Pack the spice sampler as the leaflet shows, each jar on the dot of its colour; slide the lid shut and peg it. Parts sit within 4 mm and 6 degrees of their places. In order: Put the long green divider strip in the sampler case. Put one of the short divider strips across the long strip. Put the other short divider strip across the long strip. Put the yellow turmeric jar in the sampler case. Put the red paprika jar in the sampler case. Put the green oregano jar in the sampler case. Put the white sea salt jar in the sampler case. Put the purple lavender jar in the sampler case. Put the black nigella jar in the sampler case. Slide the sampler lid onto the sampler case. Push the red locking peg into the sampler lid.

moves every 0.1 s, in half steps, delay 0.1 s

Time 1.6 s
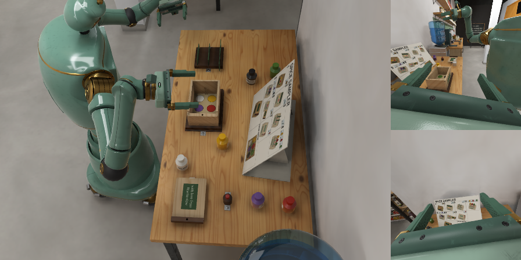C556 R481730447598516509507510401110e406780406 L450780589502507400403525499110e389816645

hold
B501496497
B505486489
B510473478
R505504491 B514461468
L504500492 B517451460
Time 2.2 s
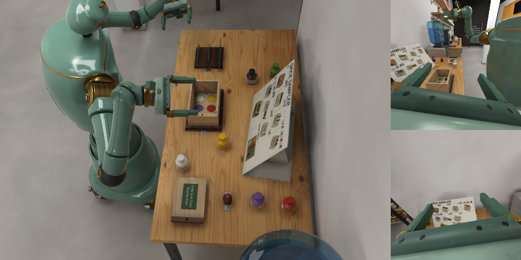C556 R482730436599516504503509400110e406780400 L457780579498507400403525503110e396816639

B519444455
B519442453
B519444454
B517449458
B515457466
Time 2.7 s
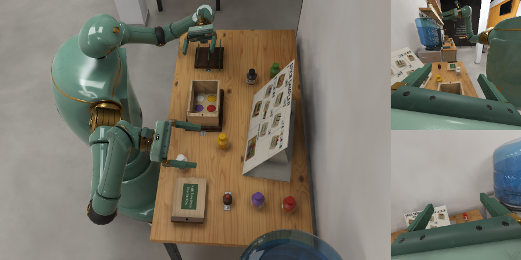C556 R482730389598516488487510401110e401780368 L481781535482507402405525519110e429816606

B511468475
B506482486
hold
hold
hold
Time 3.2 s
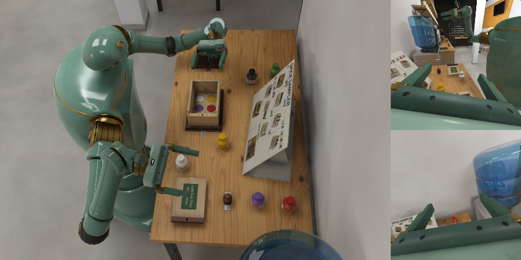C556 R479730372597516483481510402110e397780353 L487780517476507403406525525110e443816588

hold
hold
hold
hold
hold
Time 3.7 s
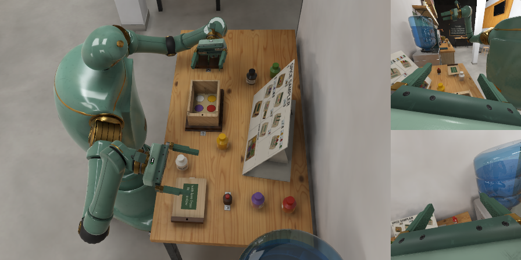C556 R479730373597516482481509402110e397780353 L487780518476507403406525525110e443816588

hold
L503508516507498499460
L506520536516496500460
L512534560524494501460
L515544576530492502460
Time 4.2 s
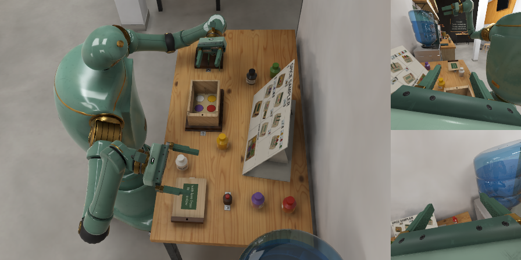C556 R479730373597516482481510402110e397780353 L488782521477512403406523525070e442815592

L517548584533492499469
L516548587536492500500
L517550591537490501500
L517550591537490501500
L517550591537490501500
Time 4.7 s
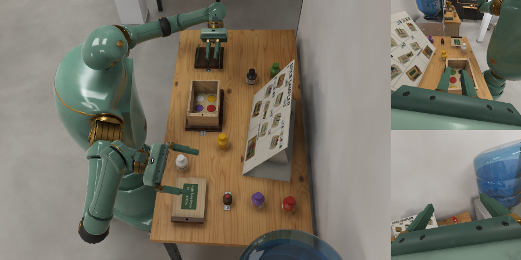C556 R479730373597516482481510402110e397780353 L493796546485543411404514523024e437803607

L517550591537490501500
L517550591537490501500e489464524
L517548594537492501500e489466519
L517548594537492501500e494466515
L518548593537490501500
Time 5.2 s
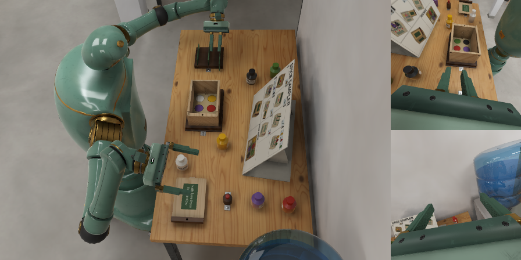C556 R479730373597516482481510402110e397780353 L498810570491569428402506518024e433792615

L517550591537490498500
L516550590537490498500
L516556580536492500500
L513562564532492502500
L509556539526494500500
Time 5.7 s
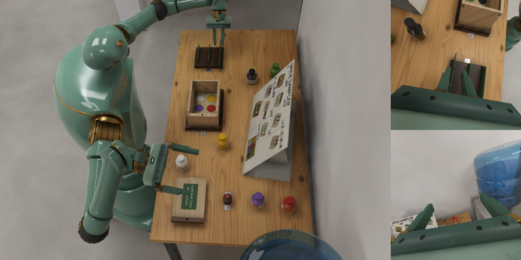C556 R479730373597516482481510402110e397780353 L501822591496587450401502511024e432786617

L503542516517496499500
L500522503510498500500
hold
L502500499
hold
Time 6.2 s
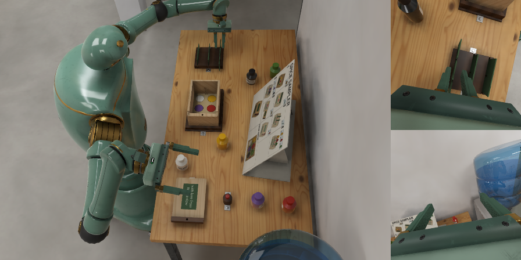C556 R479730373597516482481510402110e397780353 L502831597497593462400500508024e432787617

L500504500
L499520496
L498536491
L500544490500498500500
L501540492
L501524494
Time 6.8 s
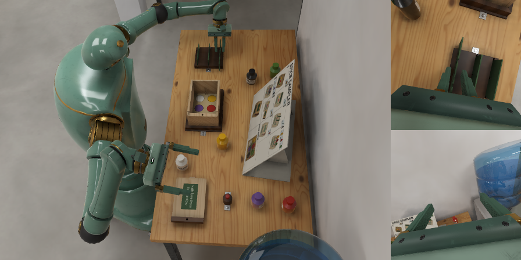C556 R479730373597516482481510402110e397780353 L502838595497593462400500508024e432790616

L499508498
hold
L498498501502500499476
hold
hold
